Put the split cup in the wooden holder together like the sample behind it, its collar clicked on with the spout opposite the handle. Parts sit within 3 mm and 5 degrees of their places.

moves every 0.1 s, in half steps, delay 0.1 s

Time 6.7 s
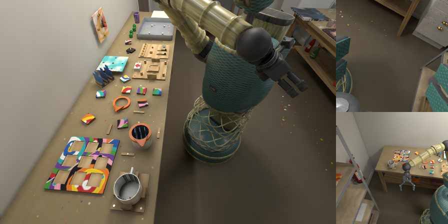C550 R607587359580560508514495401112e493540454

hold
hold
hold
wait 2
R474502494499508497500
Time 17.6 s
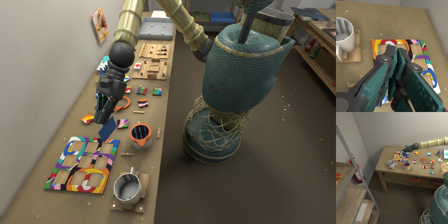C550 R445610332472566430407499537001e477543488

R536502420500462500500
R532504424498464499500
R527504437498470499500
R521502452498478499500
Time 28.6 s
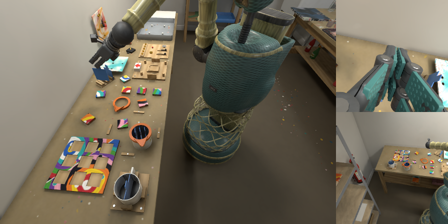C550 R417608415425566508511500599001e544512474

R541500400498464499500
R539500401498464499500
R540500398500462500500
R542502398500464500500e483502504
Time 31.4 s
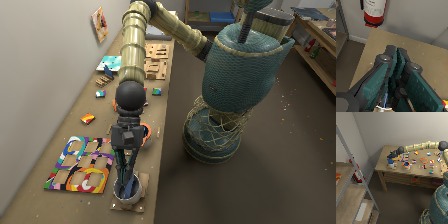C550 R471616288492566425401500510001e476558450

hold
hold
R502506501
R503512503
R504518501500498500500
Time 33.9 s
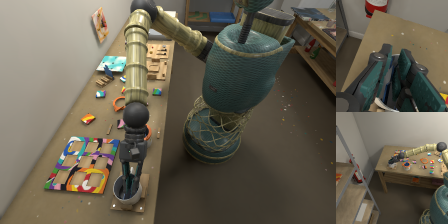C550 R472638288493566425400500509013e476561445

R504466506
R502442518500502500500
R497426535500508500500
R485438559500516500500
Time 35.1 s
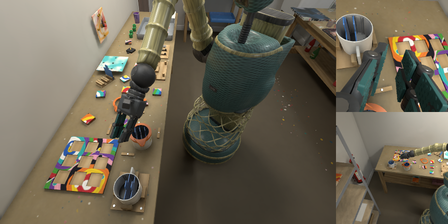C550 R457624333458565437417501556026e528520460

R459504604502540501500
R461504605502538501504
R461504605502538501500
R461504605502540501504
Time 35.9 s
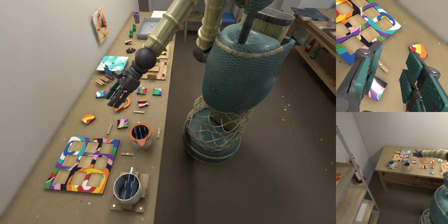C550 R441624375433566466456501590037e556516456

Re474496518
Re470494522
Re465494529
Re462494532
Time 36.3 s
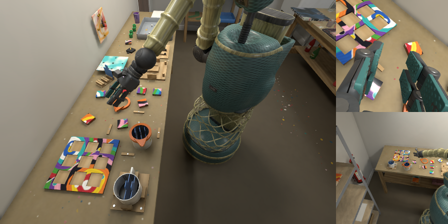C550 R441625375432566467457500590037e549515461

Re456496536
Re452496539
Re447498542
R501500498e443500542
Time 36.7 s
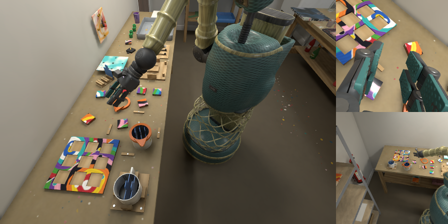C550 R441625375432566468457500590037e539514470

Re440504543
Re437506546
Re437510546
Re435514545
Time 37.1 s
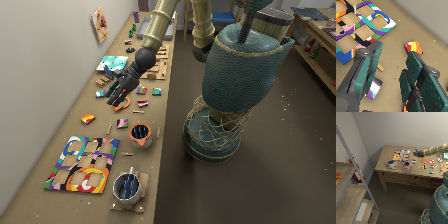C550 R441625375432566468457500590037e525516480

R501500498e433516545
Re434518543
Re433522540
Re435526539
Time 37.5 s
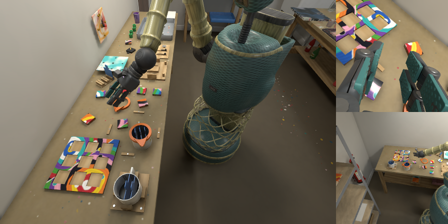C550 R441625375432566468457500590037e511520489

Re434530536
R501498498e434532536
Re436534533
Re438538532
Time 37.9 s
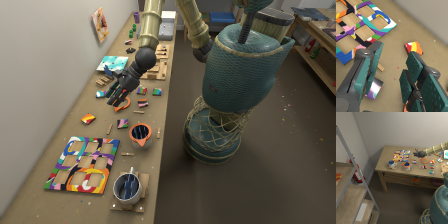C550 R441625375432566468457500590037e496527497

Re439540530
Re440542528
Re440544526
Re444546523
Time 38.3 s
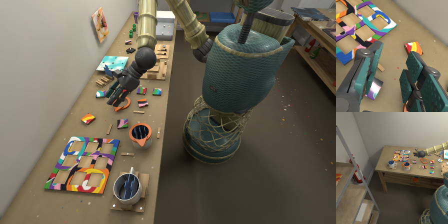C550 R441625375432566468457500590037e483536503

R501500498499500502500e444546521
R496498509499502502503e453542522
R481500548500516500500e477522536
R468502586500530500505e500504545
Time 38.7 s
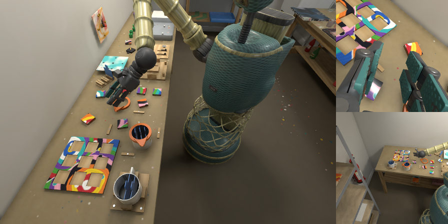C550 R439625380431566471462500592040e474544509

R463502604500536500500
R463502606500538500504
R463502606500538500500
R463502606500540500503
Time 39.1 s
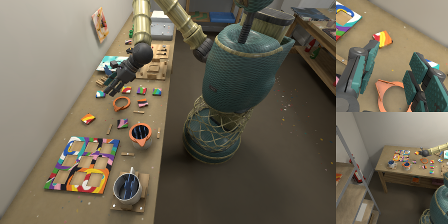C550 R432626400426566488485501599049e476544521

R463502604502540501500
R463502604502538501504
R463502606502538501500
R463502606502538501504
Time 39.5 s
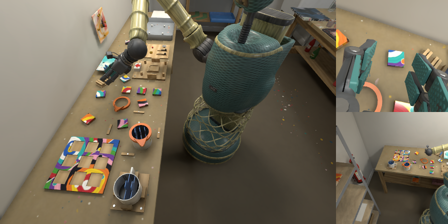C550 R423626423425566509513501599056e477545531

R463502604502540501500
R463500604500540500503
R463502606500538500500
R464502602502536501506
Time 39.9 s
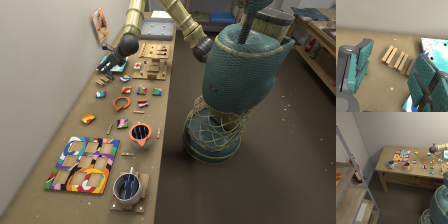C550 R415627446431566530540501591064e478547541

R471500583502532501500e501512530
R481498559502524501500
R490500531
R497498507500504500500
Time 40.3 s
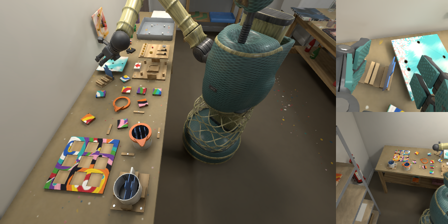C550 R409627462439566543558500582070e479550546

R501498498
hold
R499502502502500501460
R495512507502500501460
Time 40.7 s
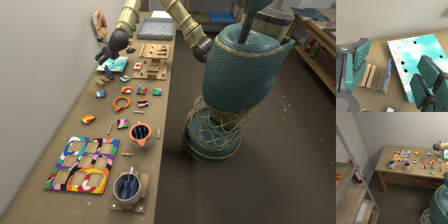C550 R409627463439566544558500581068e479550546

R494522510500502500460
R490532513500502500475
R489536513
R489536511
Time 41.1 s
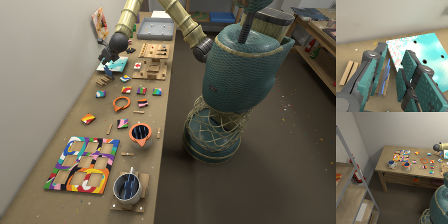C550 R407633465439566545559500581024e476552546

R493530508
R497520503
R500512500
hold
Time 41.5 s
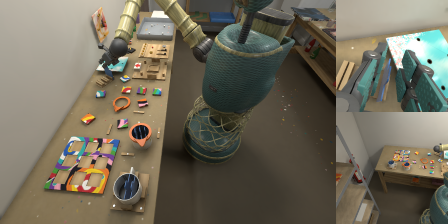C550 R406639467439566545559500581024e474554546

R500500500
R500498500500500500476
hold
hold
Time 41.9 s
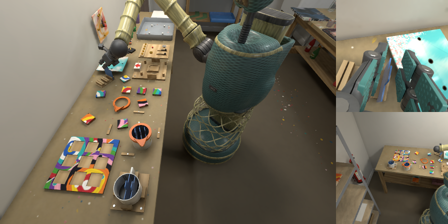C550 R406639467439566545559500581008e474554546

hold
hold
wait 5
R503486499
R503468499
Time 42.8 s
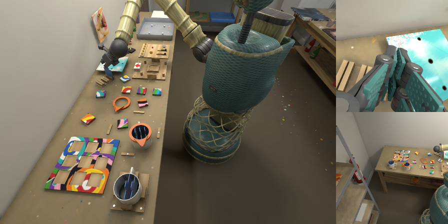C550 R406638467439566545559500581001e475554547

R501440498
R502420494
R508416475500492500500
R515426450502484501500
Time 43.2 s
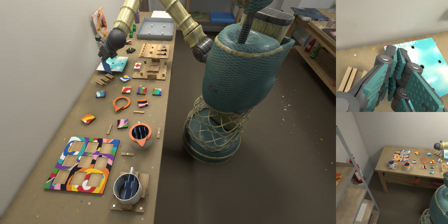C550 R407621463438566542556500583001e480549548

R521450424502476501500
R528476408500468500500
R531490400500466500500e494492467
R531494400500466500500
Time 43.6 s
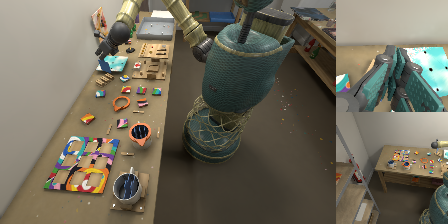C550 R412615446430565529538499592001e481545541

R530498398498464499500
R530496396498464499500
R531496398498464499500
R531496398498464499500
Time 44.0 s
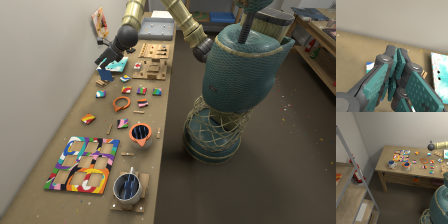C550 R419614420425566508510499600001e480543531

R531496398500464500500
R531496398500464500500
R531496398498464499500
R531498398498464499500
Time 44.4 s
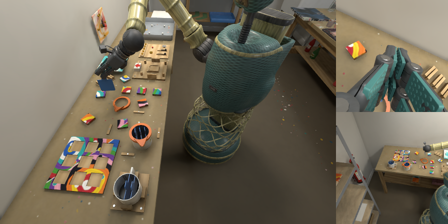C550 R426613401425566491487499599001e478542521

R531498398498464499500
R532496397498464499500
R531496398498464499500
R531496398498464499500
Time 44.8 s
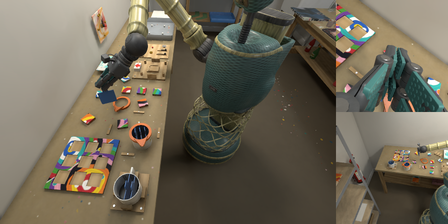C550 R433612375432566469458499591001e476542511

R531496398498464499500
R531496398498464499500
R533496399498462499500
R533498399498464499500
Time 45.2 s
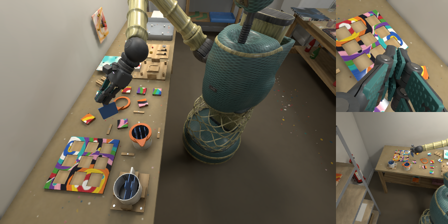C550 R440611353443567452436500577001e473545500

R531496398500464500500
R531496398499464502500
R531496398497464501500
R531496400498464499500
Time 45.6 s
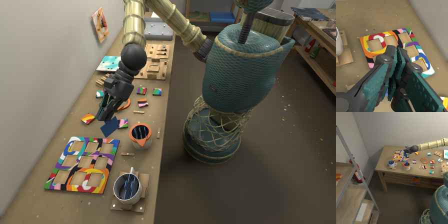C550 R448610331457567439418499557001e470550486

R531496400498464499500
R533496399498464499500
R533496399498464499500
R531496398498464499500
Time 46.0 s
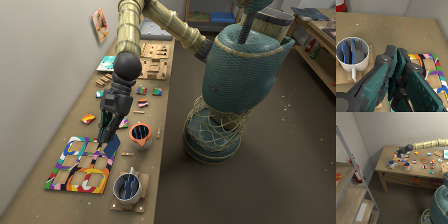C550 R454609311473567431407499536001e465560471

R531498400498466499500
R529502404498468499500
R523520425498474499500
R514538454497484501500
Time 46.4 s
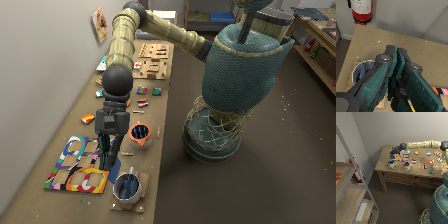C550 R461612290491567426401500512001e462573455

R505540481497492501500
R501532496
R500518500
hold
